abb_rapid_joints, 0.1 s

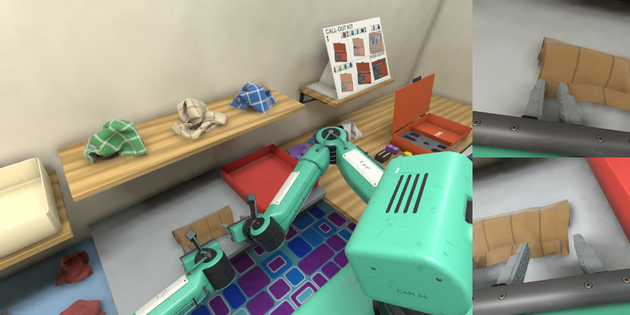R joints 92 22 -107 129 -147 96 -64, 526 -37 894, 79 -2 -61, -6 -100 -4, 60. L joints 58 39 -78 133 11 -94 81, 541 119 868, 81 -1 -58, -2 -100 0, 18. Torso joints 544. Base. Camera 65 281 1605, 64 -46 -61, -59 -81 -1
T_ROB_R: MoveAbsJ [92.1,21.7,-106.6,128.7,-147.1,96.4,-64.3], vmax, fine, tool0;
T_ROB_R: g_MoveTo 60.2;
T_ROB_L: MoveAbsJ [58.1,39.2,-78.3,133.1,11.2,-94.2,81.0], vmax, fine, tool0;
T_ROB_L: g_MoveTo 17.9;
Set_torso [544.4];
Set_base [0.0,0.0,0.0];

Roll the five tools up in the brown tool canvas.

T_ROB_R: MoveAbsJ [91.2,21.5,-102.8,127.0,-143.2,97.3,-61.0], vmax, fine, tool0;
T_ROB_R: g_MoveTo 90.8;
T_ROB_L: MoveAbsJ [58.7,39.4,-77.3,134.3,12.5,-95.4,80.6], vmax, fine, tool0;
Set_base [-0.1,-0.1,0.0];
